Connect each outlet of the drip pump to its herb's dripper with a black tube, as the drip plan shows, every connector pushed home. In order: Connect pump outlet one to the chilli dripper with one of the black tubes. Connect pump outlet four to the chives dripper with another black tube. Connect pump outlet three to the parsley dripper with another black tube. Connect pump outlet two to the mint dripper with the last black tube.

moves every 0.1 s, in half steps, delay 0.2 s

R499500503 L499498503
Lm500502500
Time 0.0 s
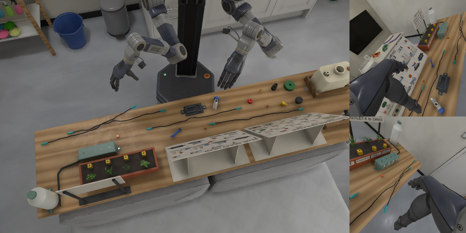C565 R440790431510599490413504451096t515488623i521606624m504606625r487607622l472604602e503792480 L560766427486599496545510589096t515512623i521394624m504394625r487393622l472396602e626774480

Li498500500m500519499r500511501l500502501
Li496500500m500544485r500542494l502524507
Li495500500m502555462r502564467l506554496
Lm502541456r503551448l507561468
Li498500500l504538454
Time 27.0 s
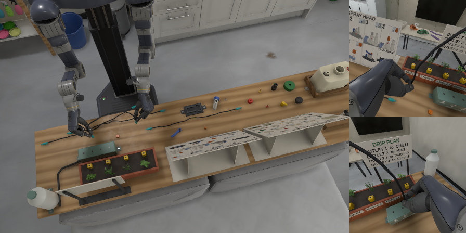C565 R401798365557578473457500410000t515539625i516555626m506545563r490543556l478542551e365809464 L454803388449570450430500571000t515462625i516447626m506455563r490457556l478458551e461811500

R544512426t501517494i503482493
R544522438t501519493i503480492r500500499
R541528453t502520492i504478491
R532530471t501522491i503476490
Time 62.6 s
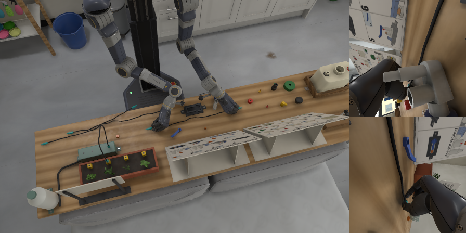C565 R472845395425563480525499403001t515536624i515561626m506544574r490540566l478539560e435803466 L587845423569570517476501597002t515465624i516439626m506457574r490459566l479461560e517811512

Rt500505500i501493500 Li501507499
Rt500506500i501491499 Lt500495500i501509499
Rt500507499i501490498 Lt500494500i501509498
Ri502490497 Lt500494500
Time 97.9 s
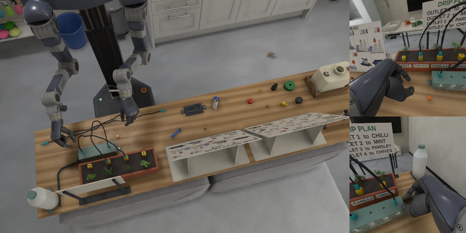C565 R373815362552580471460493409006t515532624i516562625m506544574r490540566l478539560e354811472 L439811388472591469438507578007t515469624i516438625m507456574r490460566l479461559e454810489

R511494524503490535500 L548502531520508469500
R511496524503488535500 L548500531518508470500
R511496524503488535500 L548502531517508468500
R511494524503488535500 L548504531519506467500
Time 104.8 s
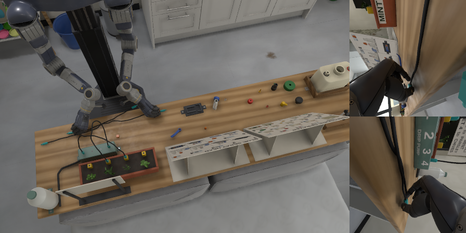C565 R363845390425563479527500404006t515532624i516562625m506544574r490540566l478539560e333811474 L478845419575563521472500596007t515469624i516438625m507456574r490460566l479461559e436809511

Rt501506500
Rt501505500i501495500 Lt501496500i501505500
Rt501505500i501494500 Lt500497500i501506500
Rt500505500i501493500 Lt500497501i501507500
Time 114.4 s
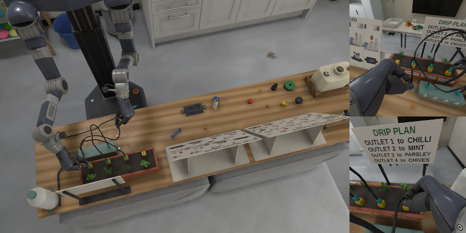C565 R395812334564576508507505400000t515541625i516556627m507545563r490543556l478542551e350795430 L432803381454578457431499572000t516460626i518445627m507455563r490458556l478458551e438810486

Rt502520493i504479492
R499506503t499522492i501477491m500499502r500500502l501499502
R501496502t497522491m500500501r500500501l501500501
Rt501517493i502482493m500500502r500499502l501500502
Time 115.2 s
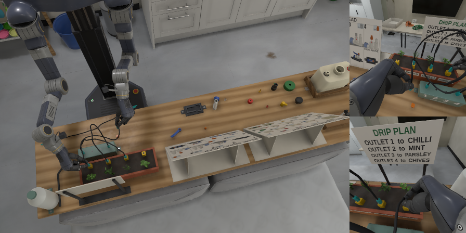C565 R395812334564577509507506400000t515540625i516556626m507544569r490542561l479540555e350795430 L432803381454578457431499572000t516460626i518445627m507455563r490458556l478458551e438810486

Ri500505500m500500502r500500502
Rt500498500i500501500m500500502
Rl500500502
Rt500501500
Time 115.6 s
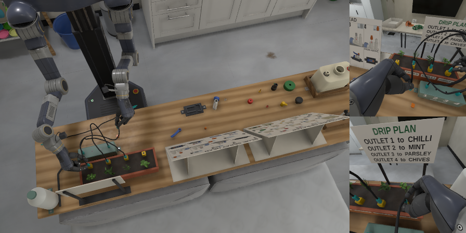C565 R395812334563577509507506400007t515531624i516562625m507544573r490540565l479540558e350795430 L432803381454578457431499572000t516460626i518445627m507455563r490458556l478458551e438810486

hold
Rl500499501
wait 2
R500498504497500495500
R500498504494500489500t500502500i500498500
Rt500504500i500495500
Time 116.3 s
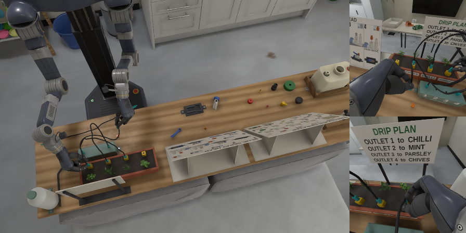C565 R395812334564576509507506400005t515532624i516562625m507544574r490540566l478539560e350795430 L432803381454578457431499572000t516460626i518445627m507455563r490458556l478458551e438810486

R499500503t500504500
R499500503499500498500t500504500i501495500
Rt500504500i501495500
Rt500504500i501495500
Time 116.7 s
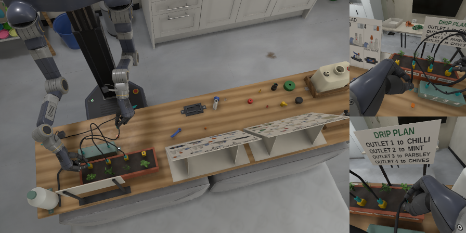C565 R395812334567574507507503400000t515536624i516557626m507544574r490540566l478539560e350796431 L432803381454578457431499572000t516460626i518445627m507455563r490458556l478458551e438810486

Rt500504500i501495500
Rt500506500i501494499
Rt499507499i500493498
Rt499510498
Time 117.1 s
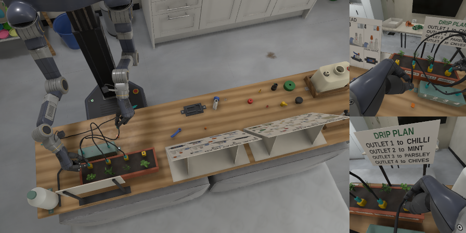C565 R395812334568573507507503400000t516537625i517554626m507544574r490540566l478539560e350797432 L432803381454578457431499572000t516460626i518445627m507455563r490458556l478458551e438810486

Rt502525490i504476490m500500498r500500498l501501498
Rt505539478i509461477m500500497r500500497
Rt507546470i511454468m500500497l501500497
R502502504t506546471m500500497r500500497l501500497
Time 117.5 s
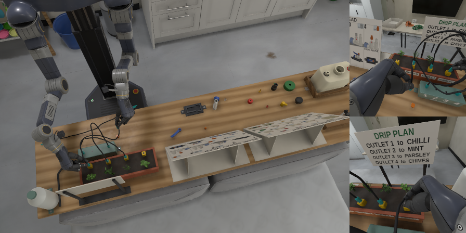C565 R395812334568573507507503400000t516539626i516553626m507544573r490540565l479539559e350797432 L432803381454578457431499572000t516460626i518445627m507455563r490458556l478458551e438810486

R505504504m500500497r500500497
R502512504m500500497r500500497l500500498
R500522504m500500497r500500497l500500498
R498530505m500500497l500500498
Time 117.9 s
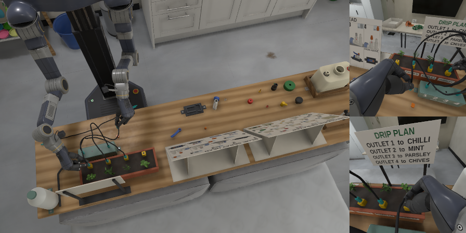C565 R395812335568573507507502400000t516540625i516553626m507544569r490540561l479540556e350797432 L432803381454578457431499572000t516460626i518445627m507455563r490458556l478458551e438810486

R498540508t505541476i509459473m500500497r500501497l500501498
R498548508t504536480i508463478m500500497l500501498
R499554507t502532485i506467483
R500548509t502527488i505472487r499501500
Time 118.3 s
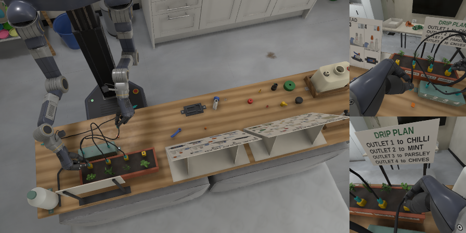C565 R395814335569573505507500400000t516540625i517553626m507544566r491541558l479540553e350797433 L432802382454578457431500572000t516460626i518445627m507455563r490458556l478458551e438810486

Rt501522491i504478490m500500501r499501501l500500501
R500546509t500517494i502484494m500500503r500500502l500500502
Rt499511496i501490496m500500504r500500503
Rt500511497m500500504r500499503l501499502
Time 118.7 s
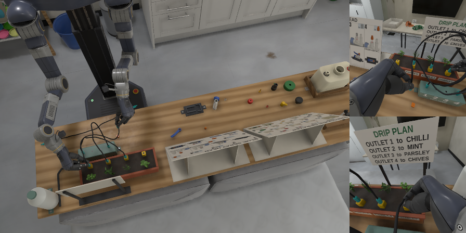C565 R395814335569572504506499400000t516539625i517552626m507544565r490542558l478541553e349798433 L432802382454578457431500572000t516460626i518445627m507455563r490458556l478458551e438810486

Rr500500503l501499502
Rm500500502 L499500498
Rt499515496i501491497l500500502
Rt500515496r500500501
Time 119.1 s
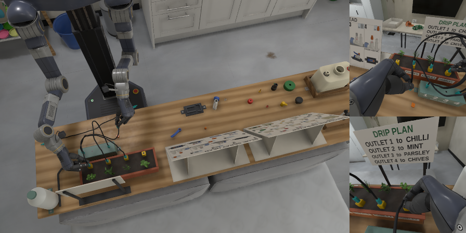C565 R395814334569572504506499400000t516536626i517550625m507544569r490541561l479540556e349798433 L432803381454578457431500572000t516460626i518445627m507455563r490458556l478458551e438810486

R499544512m500500501
R499538512
R500530509
R499520507
R499508507
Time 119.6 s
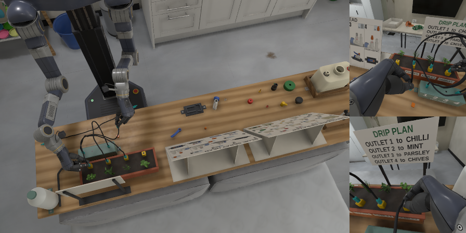C565 R395814334569572504506500400000t516537626i517551626m507544571r490541563l479540557e349798433 L432802382454578457431500572000t516460626i518445627m507455563r490458556l478458551e438810486

R501502506
R500498504t500513496
Rt500508497i501495498m500500501r500499501
Rt500500498i500503499m500500503r500500502l500500501
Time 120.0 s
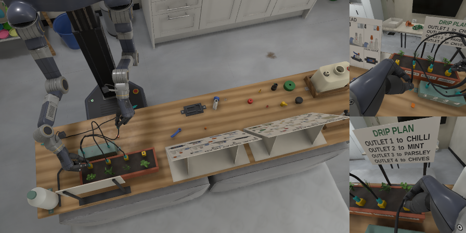C565 R395814334568573506507502400000t516537626i517552626m507544571r490541563l479540557e350797432 L432803381454578457431499572000t516460626i518445627m507455563r490458556l478458551e438810486

R498500505t500496499i499509500l500500502
Rt500495499i499510499r500500502
Ri499509499
Ri499504500l501499501
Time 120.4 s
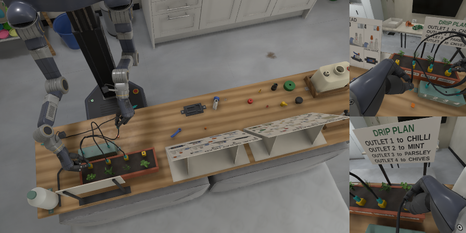C565 R395814335568573507507503400000t515537624i516555626m507544573r490541564l478540558e350797432 L432803381454578457431499572000t516460626i518445627m507455563r490458556l478458551e438810486

Ri499500500
Rt500499500i500500501r500500501
R495496503
R487492500
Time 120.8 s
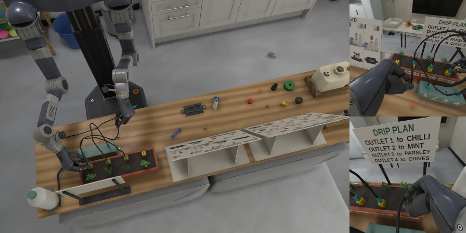C565 R395814335567573507507503400006t515532624i515563625m507544574r490540566l479539560e350797432 L432803381454578457431499572000t516460626i518445627m507455563r490458556l478458551e438810486

R475482500
R462472498
R449466498
R436464498
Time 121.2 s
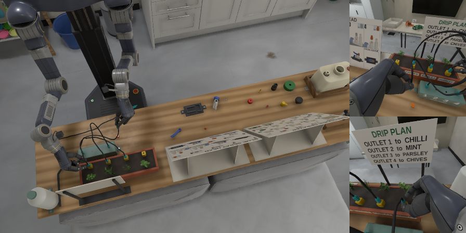C565 R392812334567574507507503400007t515532624i516563626m507544574r490540566l479539560e349797432 L432803381454578457431499572000t516460626i518445627m507455563r490458556l478458551e438810486

R429470507
R427480521 L498496501500498500500
R431490541 L494486501500496500500
R440496557 L489474501500494500500
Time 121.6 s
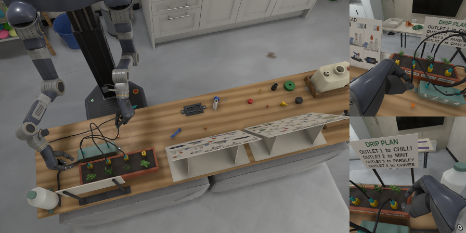C565 R378805334568573507507503400007t515532624i516563626m507544574r490540566l479539560e345796429 L432803381454578457431499572000t516460626i518445627m507455563r490458556l478458551e438810486

R448500571500502500500 L481456499500492500500
R454504575500506500500 L470438496500488500500
R457508564499512498500 L459426491500484500500
R458512552499516498500 L448424487500484500500
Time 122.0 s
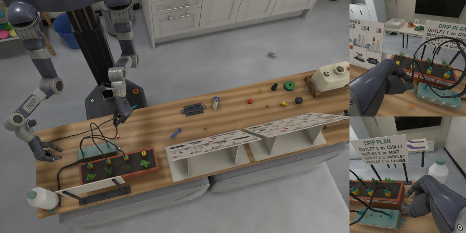C565 R365804346568574506506502400007t515532624i516563626m507544574r490540566l479539560e341801437 L429797381456578455428499569000t516460626i518445627m507455563r490458556l478458551e438809482

R456518537498524496500 L437430484500484500500t500485495i501518494
R457520525498530496500 L431438482500482500500t500483494i502520493r500499500
R461518521498528496500 L431450482499484498500t501481493i503522492
R468514517498522496500 L440462485499488498500t502479492i504523491
